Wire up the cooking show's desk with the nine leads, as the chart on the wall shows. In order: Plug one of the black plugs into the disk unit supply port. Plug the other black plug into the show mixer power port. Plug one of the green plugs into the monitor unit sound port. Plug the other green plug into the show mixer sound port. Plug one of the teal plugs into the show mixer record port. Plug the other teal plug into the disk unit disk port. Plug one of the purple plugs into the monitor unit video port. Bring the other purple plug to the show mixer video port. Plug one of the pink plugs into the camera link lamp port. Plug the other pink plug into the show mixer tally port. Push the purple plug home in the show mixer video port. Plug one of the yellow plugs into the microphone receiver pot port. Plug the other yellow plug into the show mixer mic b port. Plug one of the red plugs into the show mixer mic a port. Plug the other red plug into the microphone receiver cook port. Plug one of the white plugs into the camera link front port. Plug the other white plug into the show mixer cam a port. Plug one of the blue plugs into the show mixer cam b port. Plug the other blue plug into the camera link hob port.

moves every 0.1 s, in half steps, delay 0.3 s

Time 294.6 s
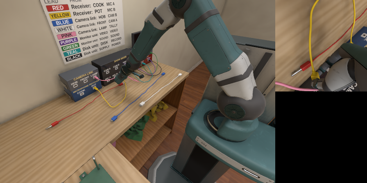C538 R468617434496550586426556463002t515534625i517557626m506545562e530505361

R495540519503474475500
R482536526502482484500
R473518530
R479506519
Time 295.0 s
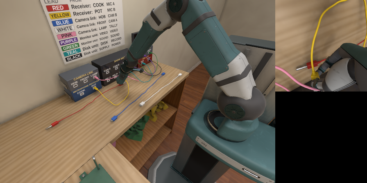C538 R468620438488549586449572452002t515534625i517557626m506545562e529507363

R491502506500500500500
hold
hold
hold
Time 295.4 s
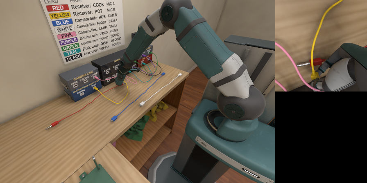C538 R463624442485549586456575450002t515534625i517557626m506545562e525513367

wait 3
R494502502496504501500
R491504504494508502500
R493504503
R496502501498502501500
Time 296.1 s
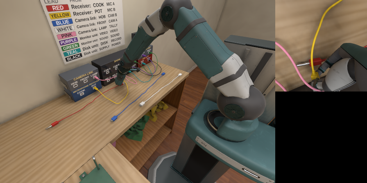C538 R463624442485549586455574450002t515534625i517557626m506545562e525514367

R496500501
R495500504
R495500504
R497500503502498499500
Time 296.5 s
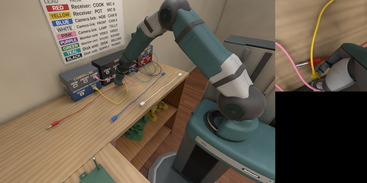C538 R462625443488551585453573450002t515534625i517557626m506545562e524515368

R499502503509490501500
R499502503518484502500
R501502502522480502500
R502504499524480501500
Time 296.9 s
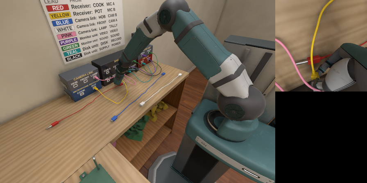C538 R461625444487550586454573450002t515534625i517557626m506545562e524516368

R502504499523480499500
R502504499520484501500
R500502500513490499500
hold
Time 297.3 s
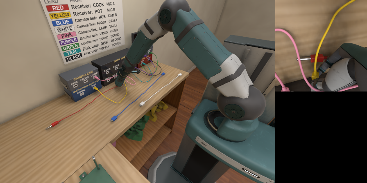C538 R461625444474535590460581456002t515534625i517557626m506545562e524515368

hold
hold
R496498501t502523492i502478491m500499501
R491500504t504533485i505468483
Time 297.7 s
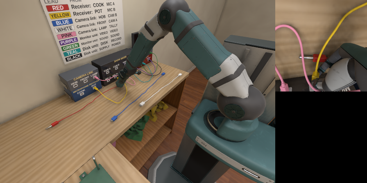C538 R460626445468529590463584460002t515534625i518557626m506545562e524516369

R490498506t504534484i504467482m500500501
R490498506i504467482
R489498511m500501499
R488500513
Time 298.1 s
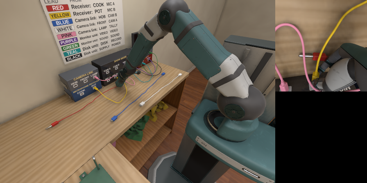C538 R460626445468529590463584460000t513535625i518557626m506544563e523516369

R486502514
R487500511
R483500511
R479500513
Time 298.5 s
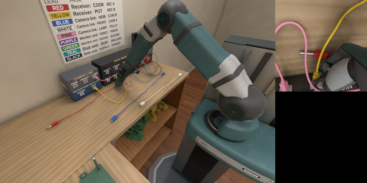C538 R458626447468529590463584460001t513535625i516557626m506545563e523517369

R477498513
R481496512
R483494511
R484494513
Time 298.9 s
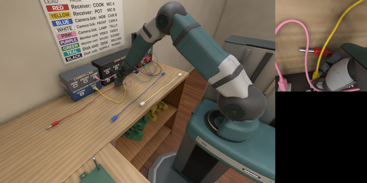C538 R457626448468529590463584460001t513535625i516557626m506546562e522519370

R484496515
R485498517
hold
R485500512
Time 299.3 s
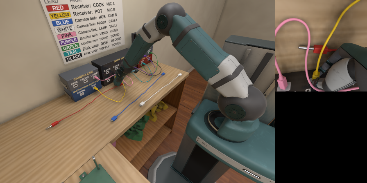C538 R456626449468530590463584459001t514536625i516557626m506546562e522520370

R490500506
R494500500
R496498500
hold
hold
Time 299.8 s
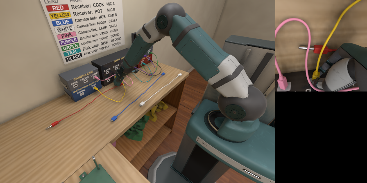C538 R456626449468529590463584460001t514535625i516557626m506546562e522520370

hold
Rt504524490i504476489m500499503
Rt502507497i501494496m500500504
Rt501494500i499507499m500499509
R496500501t501492500i498509499m500499505
Rt500492500i498509500m500500503
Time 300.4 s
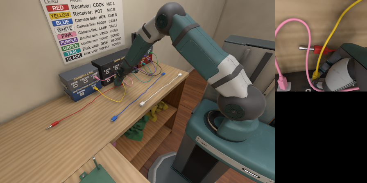C538 R456626449468529590463584460001t514535625i516557626m506545563e522519370

Rt500493500i499505500m500500502
Rt501496500i500501500
R502498495t501496500i500500501m500500502
R515490473500498500500m500500502
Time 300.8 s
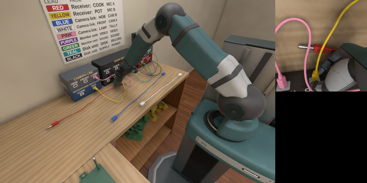C538 R455626449468529590463584460011t515528624i515566625m507544570e522519370

R530478445
R543466419500496500500t500501500i500500499
R548454404498496501500t500502500
R534434407494502507500t500503500
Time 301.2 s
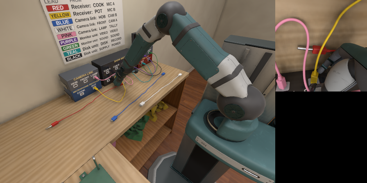C538 R457625447467529590463584460017t515524624i515568626m507544573e522517369

R509416419485510512500
R470422428470526522500
R436440431457538534500
R420466428450546537500
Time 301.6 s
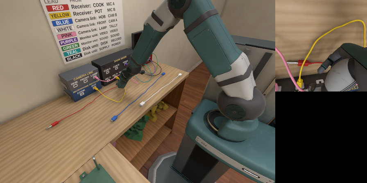C538 R465615428465529589462582458015t516525624i515568625m507544574e530503358

R417484425447550536500
R417492425445550535500t500504500i501497500
R418494427447550534500t500509498i501491498m500499497
R418494427446552532500t501514496i502487496m500500497
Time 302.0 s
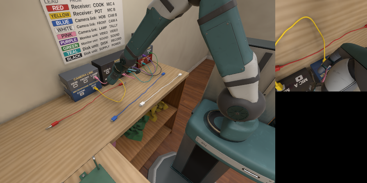C538 R455603412479548585435558452014t516526624i515568625m507544574e533496347

R420494428445552530500t501509498i501492498m500500497
R420496428444552528500t500502500i500500501m500500497
R423496429444552526500t499488503i498512504m499499503
R425496430443552525500
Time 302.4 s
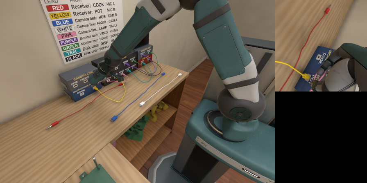C538 R439602397493575565408521466002t516534622i516559623m507544571e528498343

R428496432443554525500i499507501
R428500432443554525500m500501502
R429502433442554523500
R431508433442554521500
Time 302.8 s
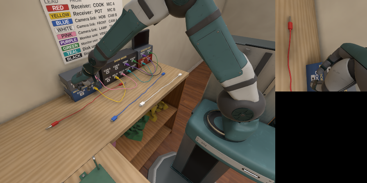C538 R423602382496595531400495502010t516529624i515565626m506543573e521502341

R434520436443552520500
R445558447453542516500
R458592459464532512500
R474594472475522508500
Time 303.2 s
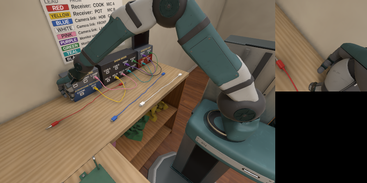C538 R408603366485599492411490545014t515526624i515568625m506544575e514507338

R485570482485512506500
R494538491494506502500
hold
hold
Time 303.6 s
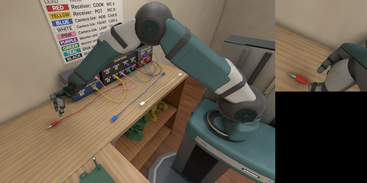C538 R397618356472591471426499567014t515526624i515568625m506544575e504518337

hold
hold
R488504496502496499500
R475512491504494499500
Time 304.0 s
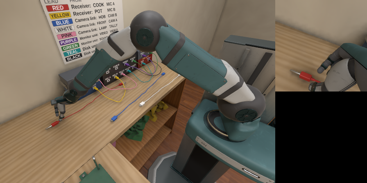C538 R397623355471590469428500569014t515526624i515568625m506544575e502522337

R466524485505492496500
R468530485505492496500
R479530491
R492528497502498499500
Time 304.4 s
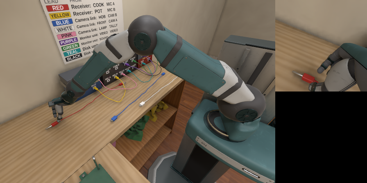C538 R393625354473591469425500567014t515526624i515568625m506544575e500524337

R500516500
R502506499t500506500i500495500
hold
Rt499506500i500495500
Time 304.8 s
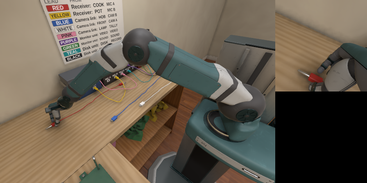C538 R390631352476592470423500564014t515526624i515568625m506544575e496531337

Rt499505500i500495500
Rt499505500i500495500
Rt500505500i501494500
Rt499502499i500498499
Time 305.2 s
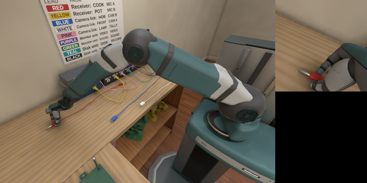C538 R390631352475592470423500564006t516531625i515562626m506544575e496531337

Rt500503499i501497499m500500498
R500502500499502503500m500500497
R500502500494508507500
R503502501489514511500m500500498
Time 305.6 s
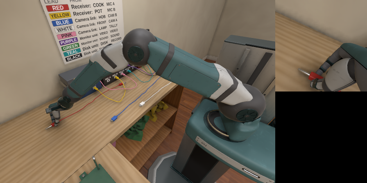C538 R390631352475592470423500564003t516533625i516559626m506544575e496531337

R503502503483520517500
R505504502478524521500
R507506502478524526500
R507506502479524528500
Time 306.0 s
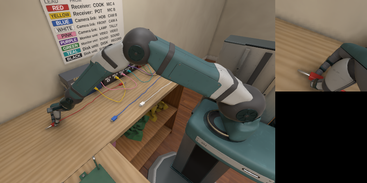C538 R390631352468589467428500569003t515533625i516559626m506544572e496531337

R504506500478522530500
R504506500479520530500
R504506500482514524500
R503504501488510520500
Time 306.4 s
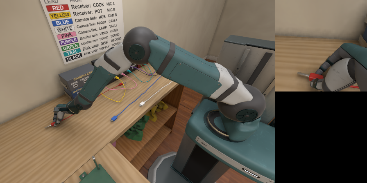C538 R390631352445574461442499581003t515534625i516559626m506544571e497530337

R500502500494504511500
hold
R500500500
R500500500500500500500
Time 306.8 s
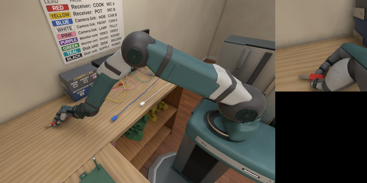C538 R390632352430559460450500586003t516534625i516559626m506544571e495533338

Rt501504499i500497499m500499499
Rt501505498i500495498m500500498
Rt501506498m500500497
R499484496m500500497
R495462487500498500500
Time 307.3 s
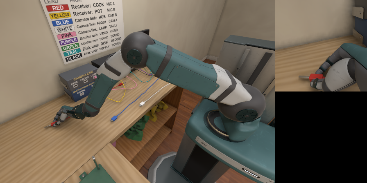C538 R390632352430559459450500587002t516534625i516559626m506544571e495534338

R484460459500492500500m500500498
R471474427500488500500
R462488410500484500500
R460492404502484499500
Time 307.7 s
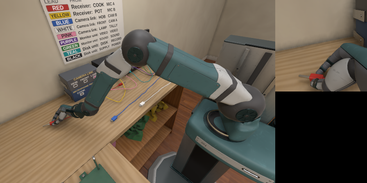C538 R390628351430559459449500586002t516534624i516559625m506544568e496531337

R462492403500484500500
R462492403500484500500
R462492403500486500500
R462494403500486500500
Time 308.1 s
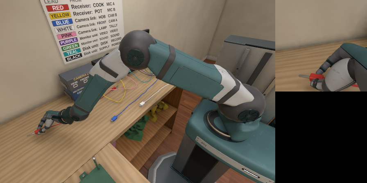C538 R383624334435559452441500581002t516534624i516559625m506544567e495531329

R462492403500486500500
R463492405500486500500t501507498i501493498m500500499
R468492418500488500500t501508498i501492498m500500498
R476496439500492500500t501509497i501491497m500500497
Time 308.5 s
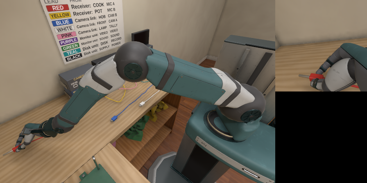C538 R374623313441559446432500574002t516534624i516559625m506544567e492536321

R486498465500494500500
R494498485t501506499i501495499m500501499
Rt501505499m500500501
hold
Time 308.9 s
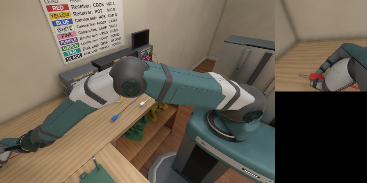C538 R368622295446560441426500568002t516534624i516559625m506544565e490542314

R503500501
R516498513497504499500m500500501
R538494530492508497500
R561488551489512494500
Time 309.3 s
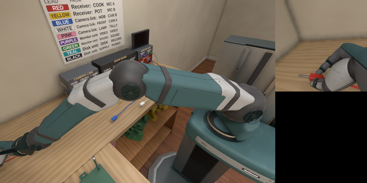C538 R367621293447560440426500567002t516534624i516559626m506544564e490543313

R577486564486516491500t501506498i501493497
R585486570485518489500t501507498i501492497
R588488571486520491500t501509497i501492497m500500499
R588488571484520491500t500510497i501491497m500500498
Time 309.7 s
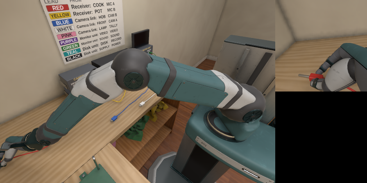C538 R374620300445558441429505571002t516534624i516559626m506544565e493535316

R588486571484522491500t501511497i502490497
R589486573483522490500t501512496i502489496
R587486573486524491500m500501499
R587486573484524491500
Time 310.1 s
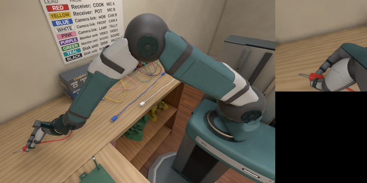C538 R393617315439555443441518579002t516534624i516559625m506544564e501519322

R588486571484526491500
R588486571484526493500
R589488573484528493500
R589488573484528493500
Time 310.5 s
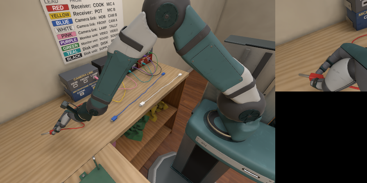C538 R411614330433552448457531585002t516535624i516559625m506545563e511508327

R589486573484530493500
R589486573484532493500
R587486573485532495500
R583480575485534495500
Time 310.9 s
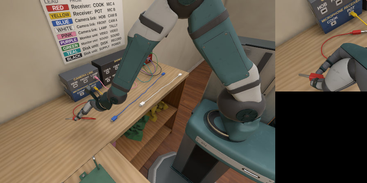C538 R430611346425550456477542588002t516535624i516559625m506545563e521499332

R578472577485534495500
R554470588486534497500
R528476603488534498500
R512486613488532498500
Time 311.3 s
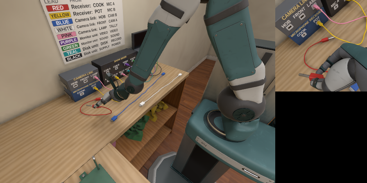C538 R448608361418548469499553585002t516535624i516559625m506545563e533492335

R509494617488532498500
R510498619489532500500
R512498618489532500500
R512502618487532501500
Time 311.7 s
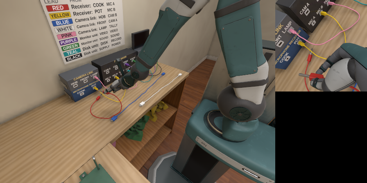C538 R455603381413547485519561577002t516535624i516559625m506545563e540490339

R511506616487530501500
R510526608489526500500
R511552593492522501500
R506580571494516502500
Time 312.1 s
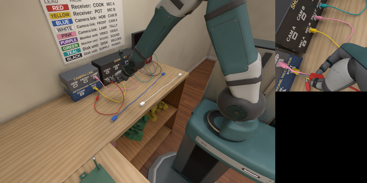C538 R457602406411546501536567565002t516535624i516559625m506545563e538493347

R501598547498510501500
R490580534
R476546533500502500500
R480518525t500511497
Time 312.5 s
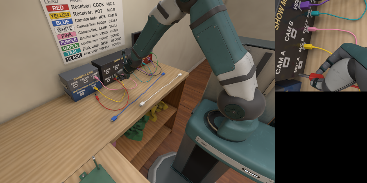C538 R458613425412546512545571554002t516535624i516559625m506545563e532503360

Rt500510497
Rt500506498i501493498
Rt500505499i501495499m500499501
Ri500495499m500499502
